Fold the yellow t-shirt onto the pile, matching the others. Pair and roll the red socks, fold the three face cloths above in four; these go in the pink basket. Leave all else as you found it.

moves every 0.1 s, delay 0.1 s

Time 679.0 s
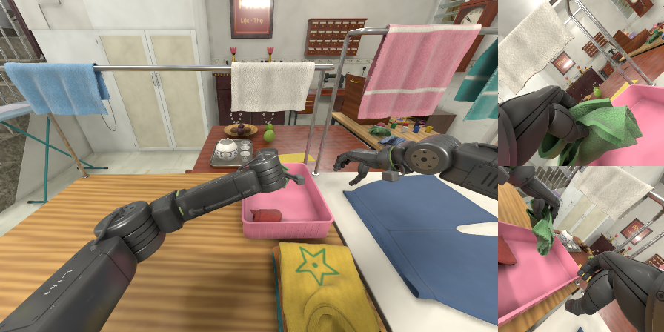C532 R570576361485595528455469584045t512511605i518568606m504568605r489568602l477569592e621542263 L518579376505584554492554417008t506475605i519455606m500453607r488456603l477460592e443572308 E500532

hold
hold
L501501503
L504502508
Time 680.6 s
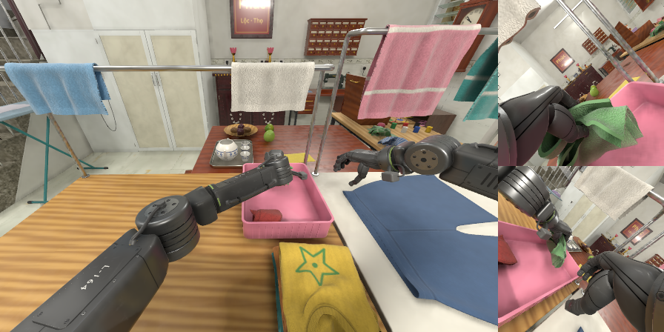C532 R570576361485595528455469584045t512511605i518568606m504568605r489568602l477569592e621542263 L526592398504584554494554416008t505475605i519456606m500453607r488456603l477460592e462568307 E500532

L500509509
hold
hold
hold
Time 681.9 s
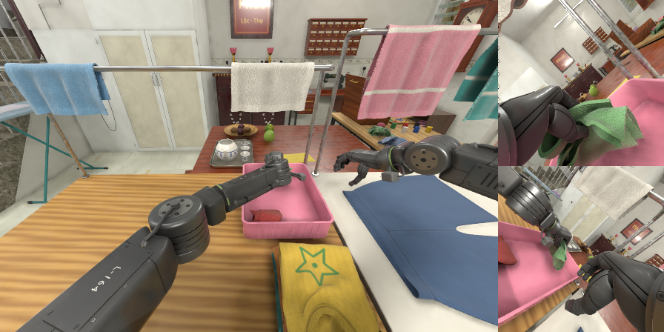C532 R570576361485595528455469584045t512511605i518568606m504568605r489568602l477569592e621542263 L527595402504584554494555416008t505475605i519456606m500453607r488456603l477460592e468567306 E500532

L497502510500499500500
L496505511
L497508506
L498511500
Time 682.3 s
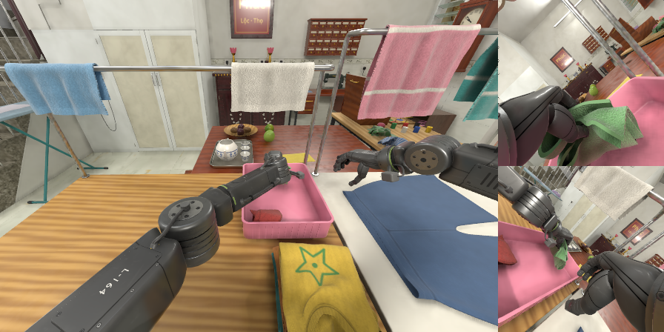C532 R570576361485595528455469584045t512511605i518568606m504568605r489568602l477569592e621542263 L526596405504584554495554416008t505475605i519456606m500453607r488456603l477460592e473566304 E500532

L498513495
R498499499 L498515492500500500500
L499515489499500500500
L500513487498499500500
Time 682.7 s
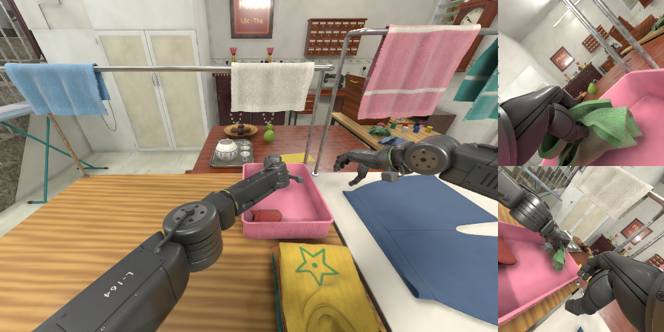C532 R570576361485595528455469584045t512511605i518568606m504568605r489568602l477569592e621542263 L526601405504584554494554416008t505475605i519456606m500453607r488456603l477460592e475568303 E500532

L499512485497499500500
L499511484497499500500t511461482
L499510483497499500500
L499510483496499500500
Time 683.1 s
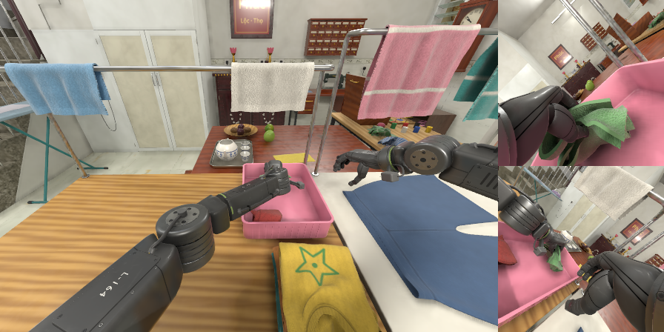C532 R570576361485595528455469584045t512511605i518568606m504568605r489568602l477569592e621542263 L527605401503585552495552415008t505475605i519456606m500454607r488456603l477460592e470571304 E500532

L499509483496499500500
L499509482495499500500
L499508482495500500500m504513494
L499508483495500500500
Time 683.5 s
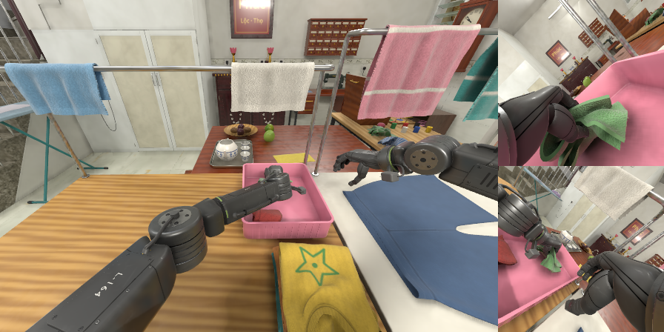C532 R570576361485595528455469584045t512511605i518568606m504568605r489568602l477569592e621542263 L527608396502588548496548412008t505476605i519456606m500454607r488456603l477460592e466573305 E500532

L500506485
L499505488497500500500m500514493
hold
hold
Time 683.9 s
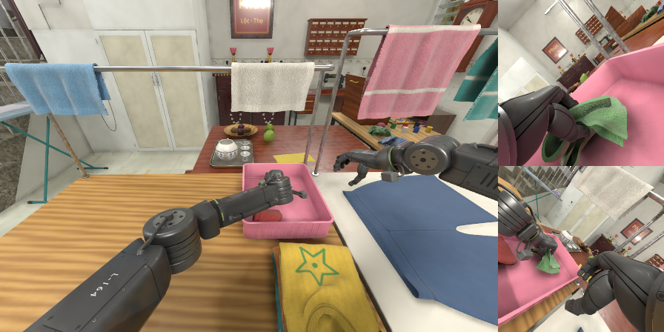C532 R570576361485595528455469584045t512511605i518568606m504568605r489568602l477569592e621542263 L527610391502589545496545411008t508476605i519456606m507455607r488456603l477460591e463575305 E500532

Lm496512494
hold
hold
Li496521490m502513493
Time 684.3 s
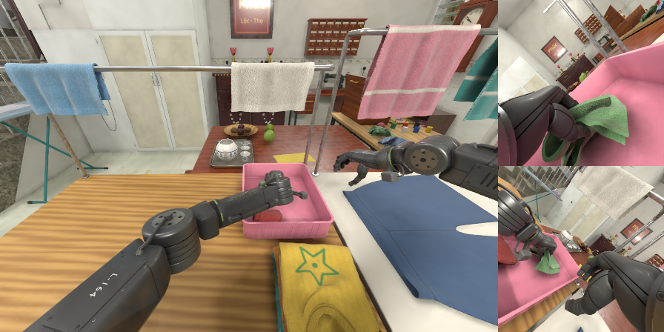C532 R570576361485595528455469584045t512511605i518568606m504568605r489568602l477569592e621542263 L527611391502590544495544410008t507476605i519456606m502455607r488456603l477460591e463575306 E500532

hold
hold
Lt509459481
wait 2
L499500499
L499502500499500500500
L498504502
L498505503
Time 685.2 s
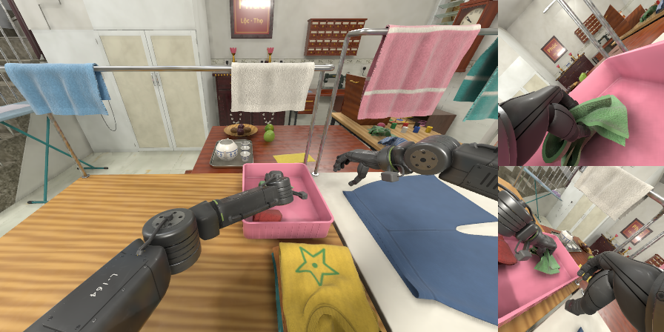C532 R570576361485595528455469584045t512511605i518568606m504568605r489568602l477569592e621542263 L527611391502590543495543410008t507476605i519457606m502455607r488456603l477460591e463575305 E500532

L498506503499500501500
L497506504
L497506504498500500500
L497506504
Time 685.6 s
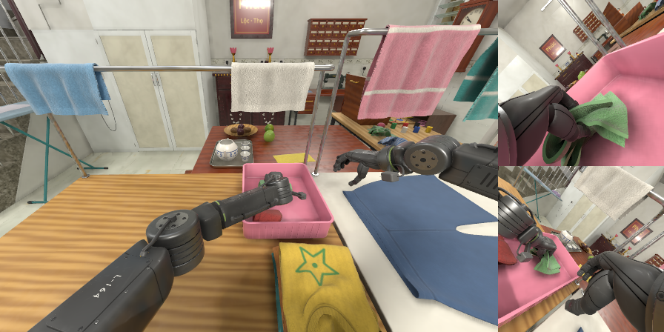C532 R570576361485595528455469584045t512511605i518568606m504568605r489568602l477569592e621542263 L526613392502591542495542410008t507476605i519457606m502455607r488456603l477460591e465575305 E500532

L498506504498500500500
L498506504498500500500
L498506504498500500500
L498505503498499500500
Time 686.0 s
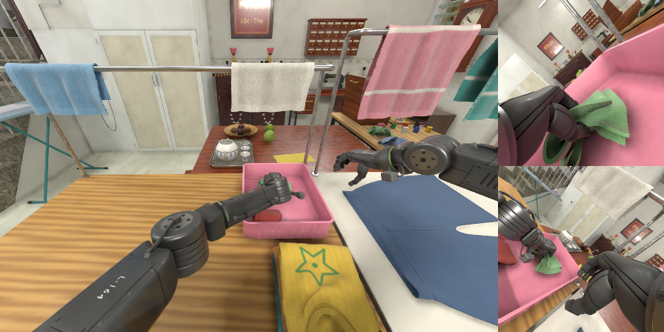C532 R570576361485595528455469584045t512511605i518568606m504568605r489568602l477569592e621542263 L526615394502592540495540409008t507476605i519457606m502455607r488456603l477460591e467576304 E500532

hold
Lr502506498
hold
hold
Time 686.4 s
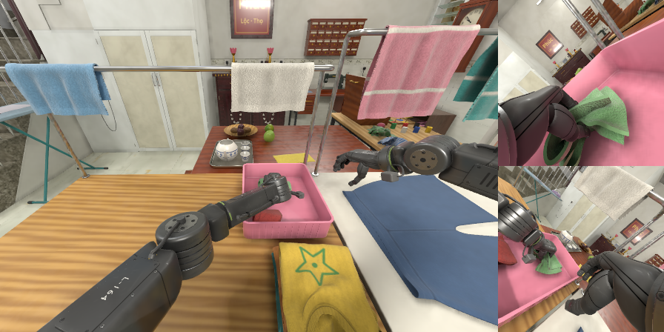C532 R570576362485595528455469584045t512511605i518568606m504568605r489568602l477569592e621542264 L526616395501592539495539408008t507477605i519457606m502455606r489457603l477460591e469575304 E500532

hold
L499500498499500500500t509463484i497517492m502510495r501503498l499498501
L499500497498500500500t506480493i499501498m501497498r500494500l497489502
L499500496t505503499i500485501m501483499r500484500l499476501
L499500495497501500500t505513500i500479500m501480499r500481500l501475500
L498499494t505515499i498481498m501483498r501485499
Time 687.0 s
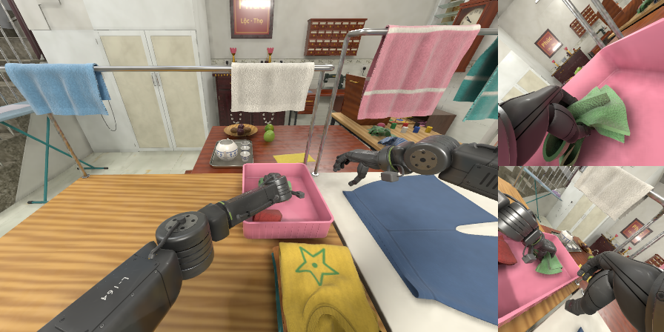C532 R570576362485595528455469584045t512511605i518568606m504568605r489568602l477569592e621542263 L526617394501593537495537407018t510477605i519448607m503444606r489446603l474444594e470575304 E500532

L498498494497500500500t503512499i498486497m501491499r500491499l502492499
L498498494497500499500t500503499i499495499m500498500r500495499l501497499
L499498494497500499500
L499499495497500500500i501502501
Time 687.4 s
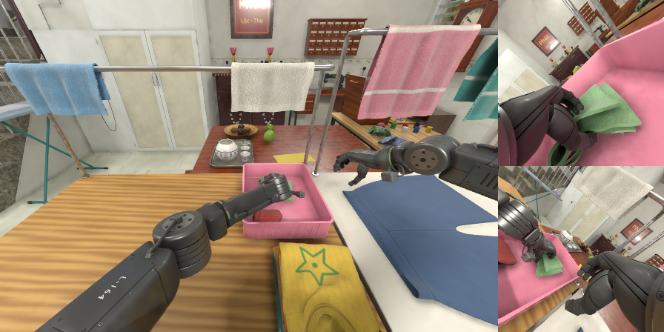C532 R570576361485595528455469584045t512511605i518568606m504568605r489568602l477569592e621542263 L526617393502594534495534406045t513489604i517432605m503432605r490434602l477432592e468575304 E500532

L499499495497500500500
L499499495i500501500
L499498494498500500500e498496501
L499498494498500500500
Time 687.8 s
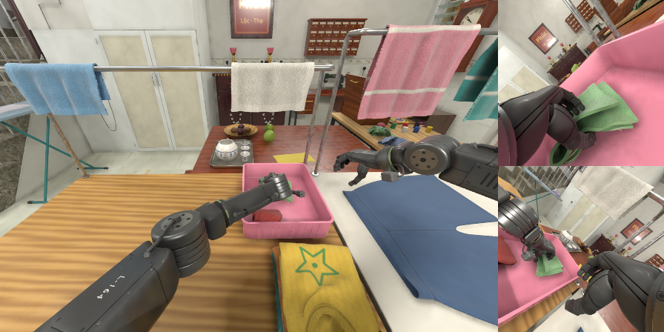C532 R570576361485595528455469584045t512511605i518568606m504568605r489568602l477569592e621542263 L526617392502595532495532405043t513489604i518434605m503433605r489433602l477431592e467575304 E500532

L498498495497500500500
L499499496
hold
hold
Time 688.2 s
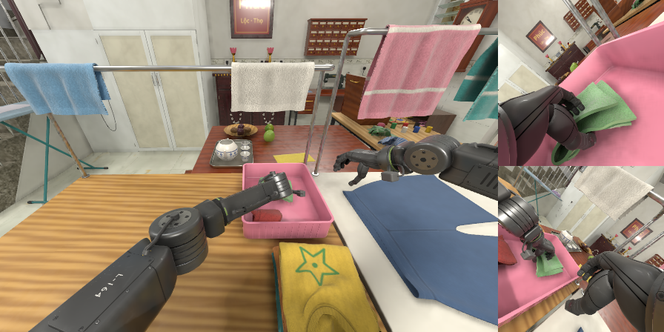C532 R570576361485595528455469584045t512511605i518568606m504568605r489568602l477569592e621542263 L526616390502596529495529405043t513489604i517433605m503433605r489433602l477431592e467574305 E500532

hold
L499499495499500500500
L499498491497500500500
L500495485494500500500
L500491482492500500500e493493503
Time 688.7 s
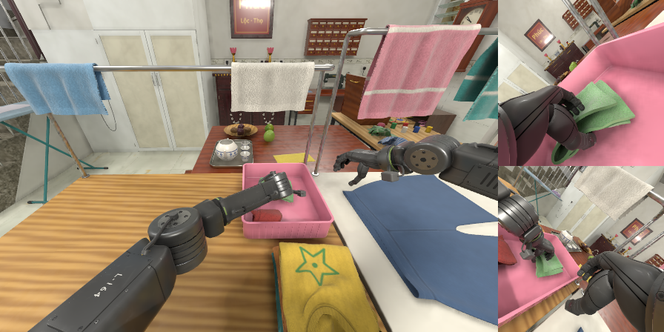C532 R570576361485595528455469584045t512511605i518568606m504568605r489568602l477569592e621542263 L526616389502596527495527404043t513489604i517433605m503433605r489433602l477431592e466574305 E500532

L501487482490501500500e495485504
L500483484491501501500
L499479488493501501500
L497477491496502500500e494484505
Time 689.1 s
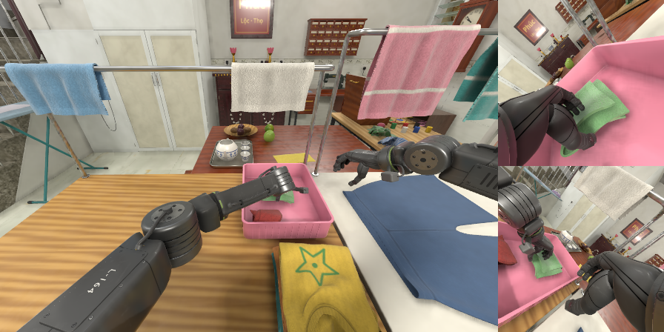C532 R570576361485595528455469584045t512511605i518568606m504568605r489568602l477569592e621542263 L526613384501598518494518402043t513489604i517433605m503433605r489433602l477431592e464571306 E500532

L495475494498502500500e491480505
L493475496499502500500e489481504
L491476496500502500500e488485504
L491478495501503500500e485489503
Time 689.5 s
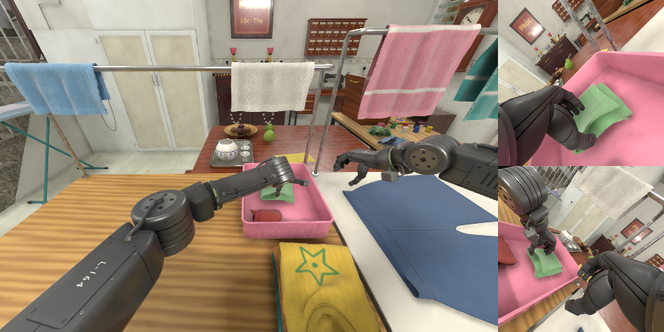C532 R570576361485595528455469584045t512511605i518568606m504568605r489568602l477569592e621542263 L525605382501599516492516402043t513489604i517433605m503433605r489433602l477431592e461565308 E500532

L490479495502503500500e484491503
L489481494503503499500
L488482493504502499500
L487482493504502499500
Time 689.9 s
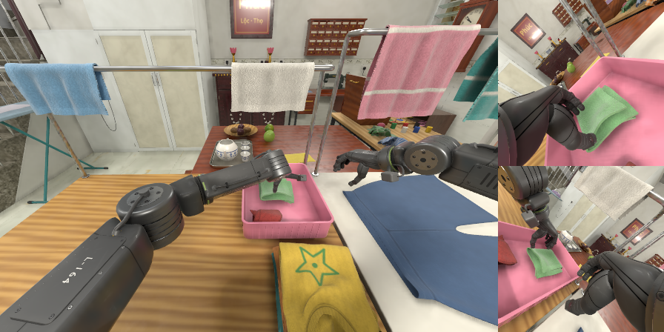C532 R570576361485595528455469584045t512511605i518568606m504568605r489568602l477569592e621542263 L523600381502598518489518402043t513489604i517433605m503433605r489433602l477431592e455562309 E500532

L486482492504502499500
L484483492504502499500
L483484491504503499500
L482484491
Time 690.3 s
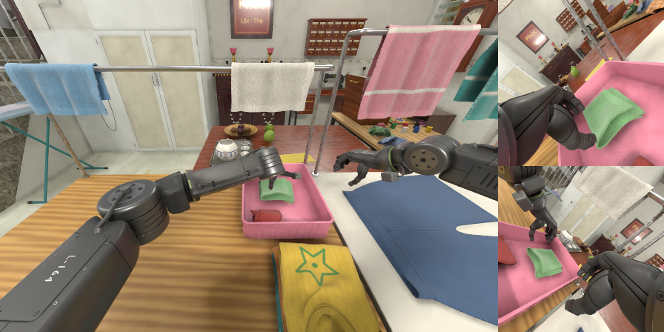C532 R570576361485595528455469584045t512511605i518568606m504568605r489568602l477569592e621542263 L519594379504597522488523403043t513489604i517433605m503433605r489433602l477431592e448561309 E500532

L481485491503503500500
L480485491504503500500
L478486490504503500500
L477487490504502499500e471495496
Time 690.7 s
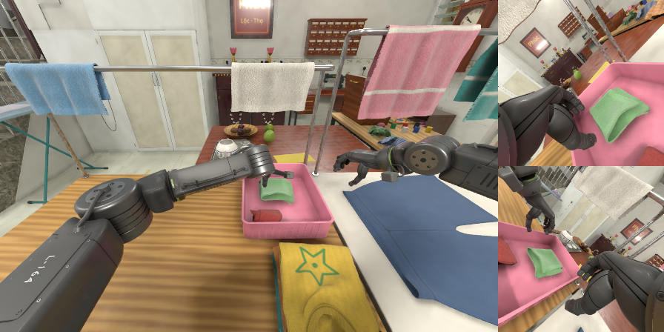C532 R570576361485595528455469584045t512511605i518568606m504568605r489568602l477569592e621542263 L513590377505596526485527405043t513489604i517433605m503433605r489433602l477431592e440559309 E500532

L475488489504502499500e470495495
L475489489504502499500
L473490488503502500500
L473491488503502500500
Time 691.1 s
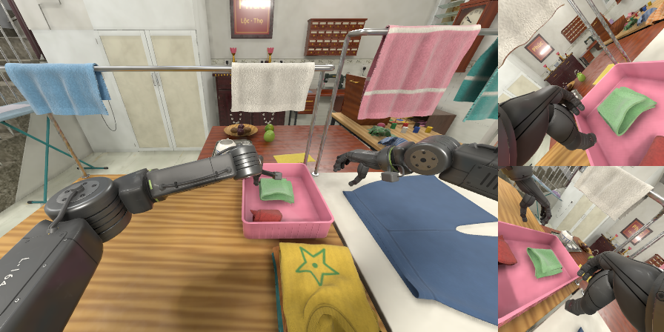C532 R570576361485595528455469584045t512511605i518568606m504568605r489568602l477569592e621542263 L506586374506595530483531407043t513489604i517433605m503433605r489433602l477431592e430558308 E500532

L476493489503502500500
L480495491503502499500
L487497494
L493498496
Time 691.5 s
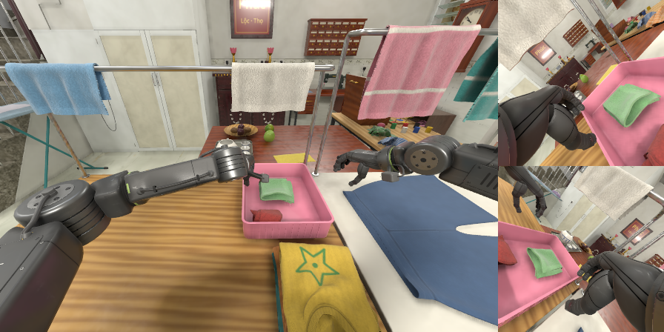C532 R570576361485595528455469584045t512511605i518568606m504568605r489568602l477569592e621542263 L499584371507594533481534408043t513489604i517433605m503433605r490433602l477431592e422558305 E500532

hold
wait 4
L499499500
hold
hold
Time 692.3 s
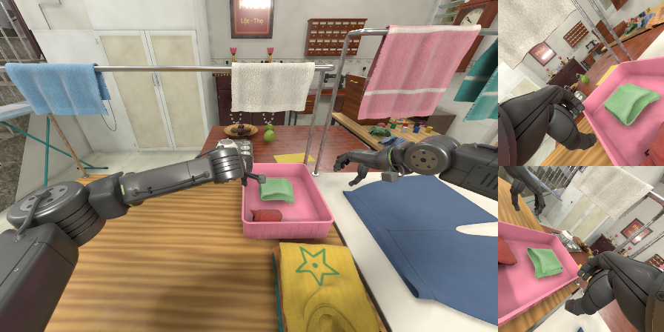C532 R571576361485595528455469584045t512511605i518568606m504568605r489568602l477569592e621542263 L498584371508594534481535408043t513489604i517433605m503433605r489433602l477431592e420558304 E500532

hold
R497495499503501501500t500497499i500503499m500503500r500504500l500504500 L497495499503500500500t500503500i500497500m500497500r500497500l500497500
R494490500506502503500t500492499i500509499m500509500r500509500l501507499 L495489498506500499500t500508500i500491500m500491500r500491500l500494500
R490483501512503505500t500491500i500509500r500509500l501507499 L493480497511500498500t500510500i500490500m500490500r500490500l500493499
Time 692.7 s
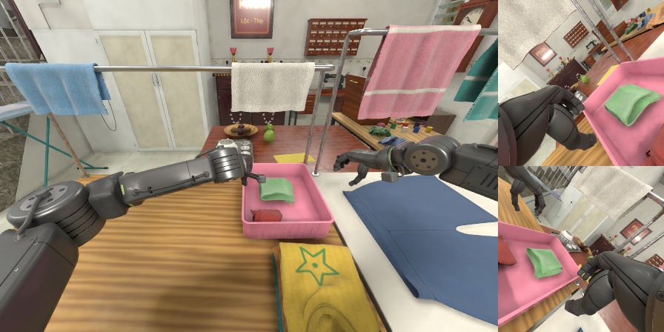C532 R570576362485595529455468583048t512509604i518569605m504570605r489570602l477572592e621542263 L498583371508593535481536409045t513490604i518432605m503432605r489431602l477429592e420558304 E500532

R486478502516504507500 L491474497516500497500
R484475503518505508500l500503499 L490470496519500496500l500496499e484497494
R482474504519505509500 L490470496520500496500l500498500
R481474505520504509500 L490470497520500495500l500499500
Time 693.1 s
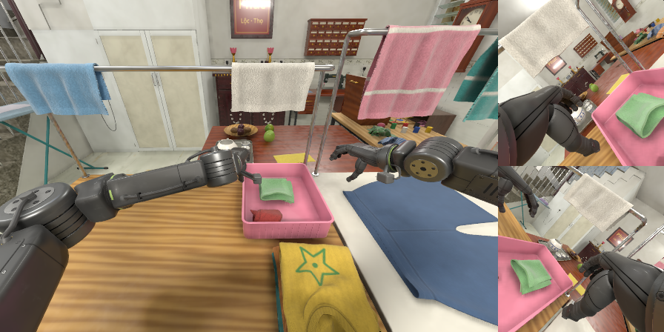C532 R567569363481588544462452579063t512501605i518577606m504577605r489577602l477578591e622542261 L496576371510586549482550415063t513498604i518423605m503423605r489422602l477422591e416558303 E500532

R481475505520504509500 L490471497520500495500l500499500
R482476505520504509500 L491472497520500495500
R482477506520505509500 L492473497520500496500
R483478507521505509500 L494474497520500496500
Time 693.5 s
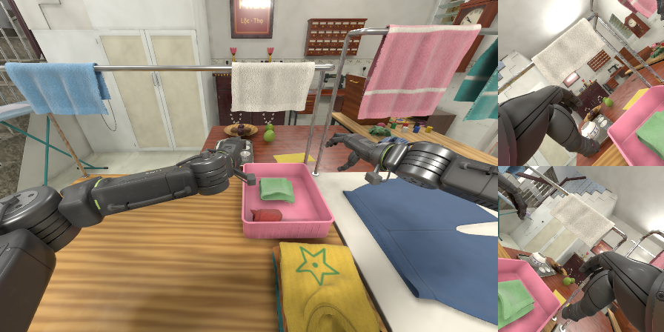C532 R561561366476575562471434569063t512501605i518577606m504577605r489577602l477577591e623546262 L493566371514574566485568428063t513499604i518423605m503423605r489422602l477422591e411558301 E500532

R483479508521505509500 L494475498521500496500
R482480509522504508500 L495476499521500496500
R482481509522504508500 L495477501522500496500e496510497
R481482510522504507500 L495478503522499495500e500510499
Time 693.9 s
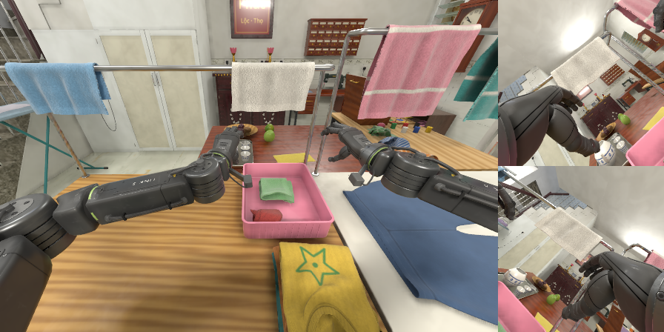C532 R556555369473557577480418554063t512501605i518577606m504577605r489577602l477577591e622553265 L492558371517557581488582445063t513499604i518423605m503423605r489422602l477422591e409561299 E500532

R481483511522504507500 L495479506522499495500
R481484512522504507500 L496480508522499495500
R482484513522504507500e481526527 L496480510522499495500
R483485514522504507500e478525528 L497482511522499495500
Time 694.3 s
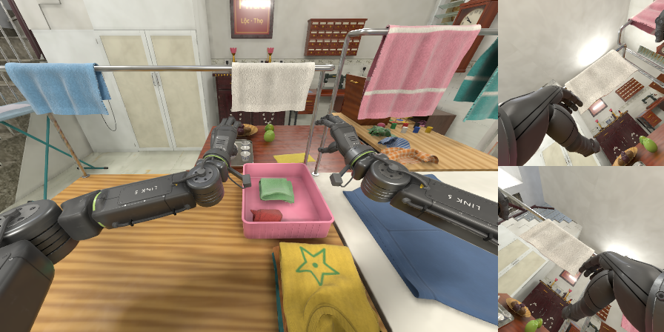C532 R550549373473536589489407535063t512501605i518577606m504577605r489577602l477577591e618562272 L491551373518536592493593465063t513499604i518423605m503423605r489422602l477422591e409564299 E500532

R484485515522504507500 L498483511522500496500
R485486516522504506500 L498485512522500496500
R486486517522504506500 L499486513522500496500
R488487519522504506500 L499487514522500496500e518510507
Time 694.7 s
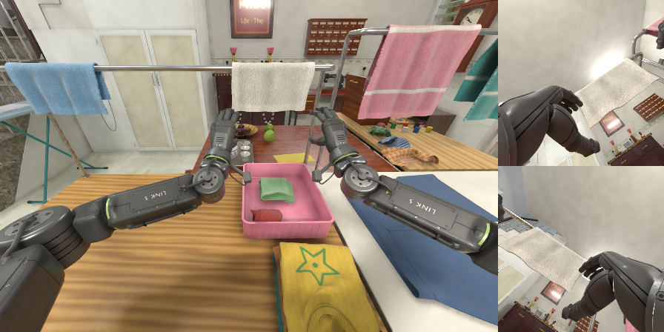C532 R546544378475513596496401513063t512501605i518577606m504577605r489577602l477577591e612569280 L490545377519513597497599487063t513499604i518423605m503423605r489422602l477422591e411568300 E500532

R489488520522503505500 L500487516522500496500e520506508
R490488522522503505500 L500488518522500496500
R491488523522503504500 L500490519521500496500
R492490520519503504500 L501492517519500496500
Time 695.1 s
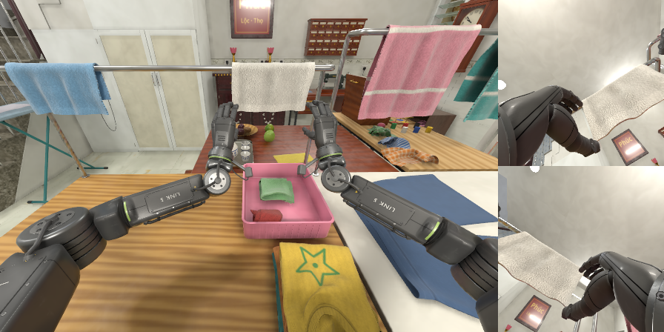C532 R543540385479489597503401490063t512501605i518577606m504577605r489577602l477577591e602575288 L490540383519489598502599511063t513499604i518423605m503423605r489422602l477422591e417571302 E500532

R493492516516502503500 L501494514515500497500
R495495509 L501495508510500498500
R497496504
hold
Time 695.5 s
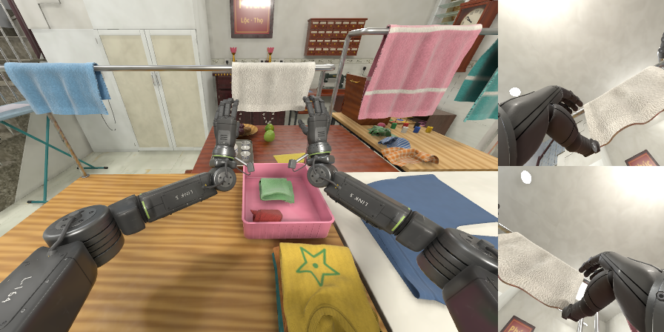C532 R541537390481473595505404474063t512501605i518577606m504577605r489577602l477577591e593577294 L490538387518474595505596526063t513499604i518423605m503423605r489422602l477422591e424572304 E500532

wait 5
R500499498 L500499498
hold
R501500499
hold
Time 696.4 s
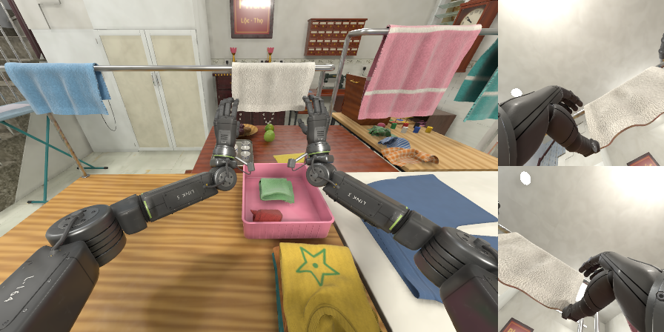C532 R541537391481473594505404473063t512501605i518577606m504577605r489577602l477577591e592577295 L490538387518473594505596527063t513499604i518423605m503423605r489422602l477422591e425572304 E500532

hold
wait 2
R499499500501500500500 L500499501
R499498501 L500498505501500500500
R499498504502500500500 L500497510502500500500
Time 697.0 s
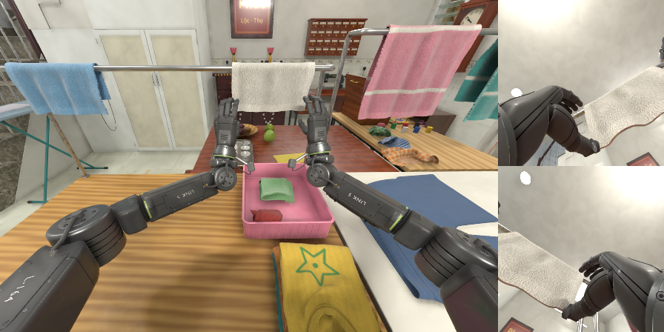C532 R541537391481473594505404473063t512501605i518577606m504577605r489577602l477577591e592577295 L491538388518473594505596527063t513499604i518423605m503423605r489422602l477422591e425572304 E500532

R499498507503501500500 L499497515503500500500
R499498510503501500500 L499497517503500499500
R499498511503501501500 L499497518503500499500
R499498513503500501500 L499497518503500499500
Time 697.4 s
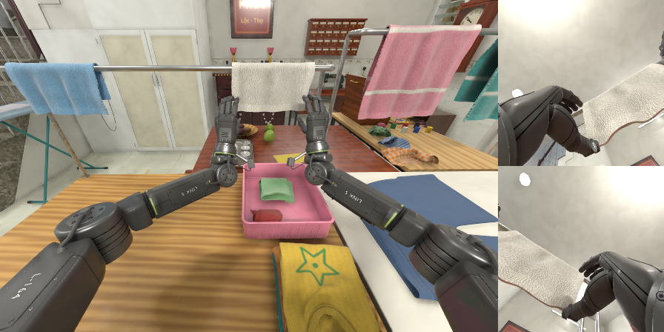C532 R541536393482470594505405471063t512501605i518577606m504577605r489577602l477577591e590577297 L491537392518470594505595529063t513499604i518423605m503423605r489422602l477422591e429571306 E500532

R499498514503500501500 L499497518503500500500
R499498516 L499497519
R500498518502500500500 L499498520502500500500
R500496516 L499496517
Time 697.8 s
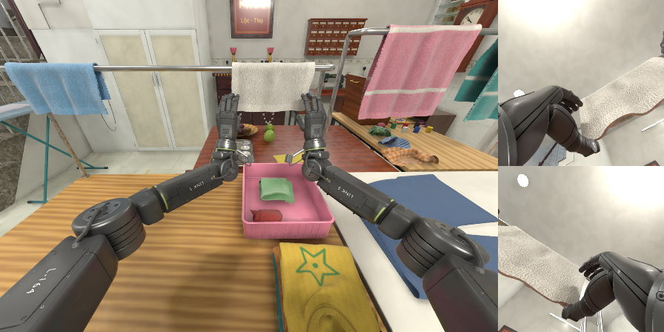C532 R541536398482467593506406468063t512501605i518577606m504577605r489577602l477577591e585575300 L490537398518467593506594532063t513499604i518423605m503423605r489422602l477422591e435570307 E500532

R500493513499500500500 L499494513499500500500
R500488508496500500500 L499487507496499500500
R499482503493500499500 L500483502493499501500
R499481499493500499500 L499482498493500501500
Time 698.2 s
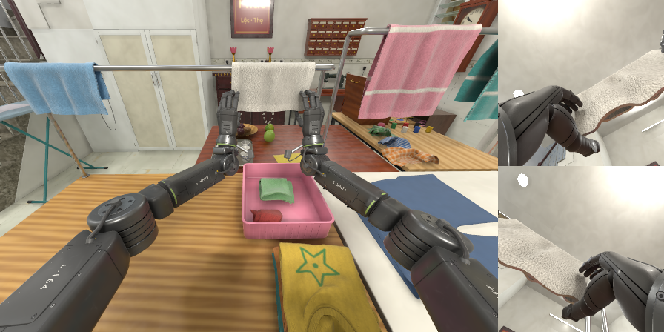C532 R541535402482467593506405468063t512501605i518577606m504577605r489577602l477577591e580573302 L490535403518468593506595532063t513499604i518423605m503423605r489422602l477422591e441568308 E500532

R499484496493500498500 L500485496493500501500
R499490496 L500489496
L500494497497500501500
L500497498
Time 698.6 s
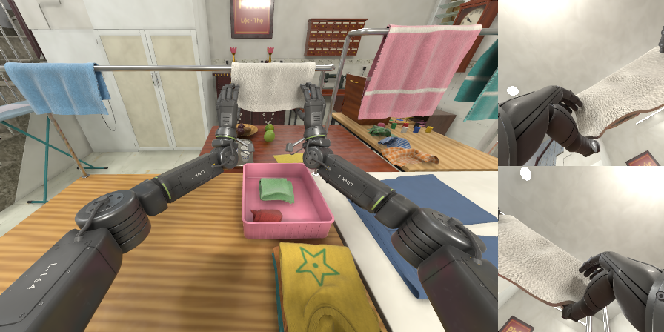C532 R541530403482474595505403475063t512501605i518577606m504577605r489577602l477577591e583571301 L490531403518475595505597525063t513499604i518423605m503423605r489422602l477422591e437566308 E500532

hold
hold
hold
hold
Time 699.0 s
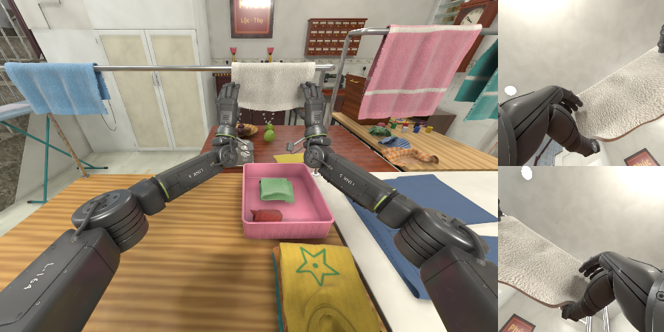C532 R541530403481475595505403476063t512501605i518577606m504577605r489577602l477577591e584571301 L491530403518476595504597524063t513499604i518423605m503423605r489422602l477422591e436565308 E500532

hold
hold
hold
hold
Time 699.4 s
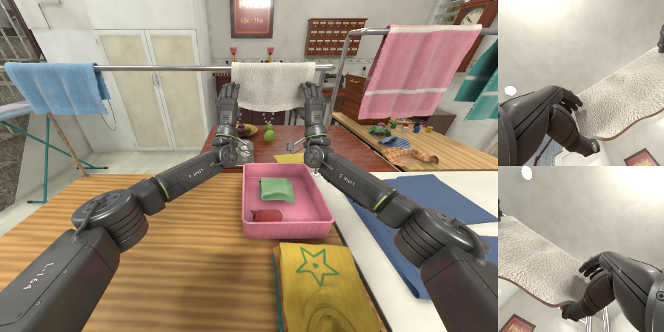C532 R541530402481475595505403476063t512501605i518577606m504577605r489577602l477577591e584571301 L491530403518476595504597524063t513499604i518423605m503423605r489422602l477422591e436565308 E500532

hold
hold
hold
hold
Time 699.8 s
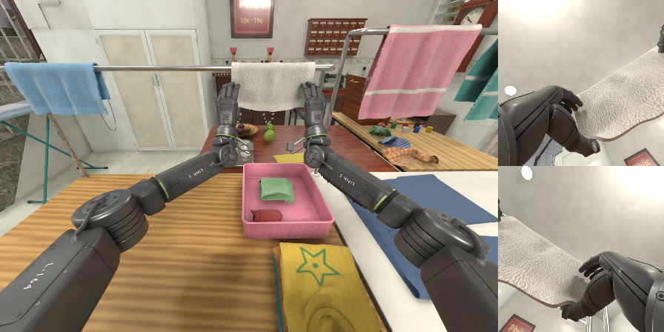C532 R541530403481475595505403476063t512501605i518577606m504577605r489577602l477577591e584571301 L491530403518476595504597524063t513499604i518423605m503423605r489422602l477422591e436565308 E500532

hold
hold
hold
hold
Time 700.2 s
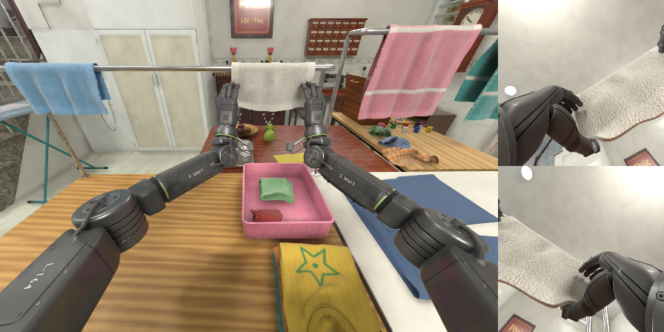C532 R541530403481475595505403476063t512501605i518577606m504577605r489577602l477577591e584571301 L491530403518476595504597524063t513499604i518423605m503423605r489422602l477422591e436565308 E500532

R499498497499500500500 L499499496
R499498494 L499498494
R499498491498500500500 L499498491499500500500
R500497488 L499497488498500500500
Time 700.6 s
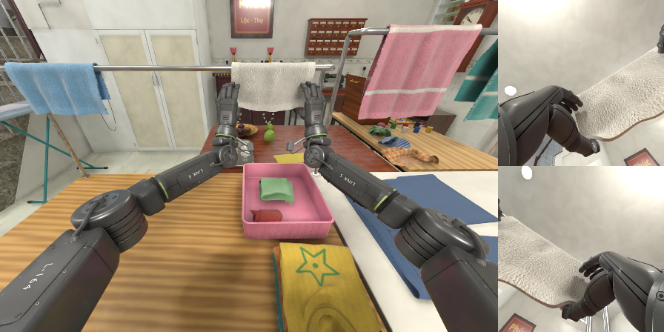C532 R541530402481476595505403476063t512501605i518577606m504577605r489577602l477577591e584571301 L491530402518476595504597524063t513499604i518423605m503423605r489422602l477422591e436566308 E500532

R500497486498500500500 L500497486
R499497486498500499500 L500496485498500500500e488499498
R499497487498500499500 L499497487
R499498490 L499497490
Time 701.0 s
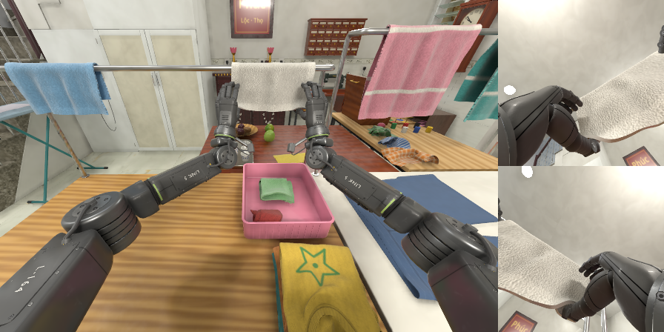C532 R541529399481478596504402478063t512501605i518577606m504577605r489577602l477577591e587572299 L491530399518478596504598522063t513499604i518423605m503423605r489422602l477422591e432566307 E500532

R499498493499500500500 L499498493499500500500
hold
hold
hold
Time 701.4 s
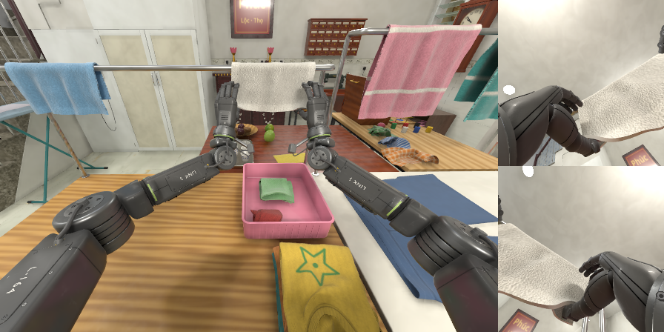C532 R541529397481480596504402480063t512501605i518577606m504577605r489577602l477577591e589573298 L491529397518479596504598521063t513499604i518423605m503423605r489422602l477422591e430566307 E500532

hold
R500500499t500502500i500498500m500497500r500498500l499498501 L500501499t500495500i500504500m500503500r500503500l500503501
R500501499t500504500i500496500m500495500r500495500l499495501 L500502499t500493500i500506500m500505500r500505500l500505501
R500503499m500495500 L500503499499500500500t500493500i500506500m500505500r500505500l500505501
R499503499499500500500t500504500i500496500m500495500r500495500l500495500 L499503499t500494500i500506500m500505500r500505500l500503500
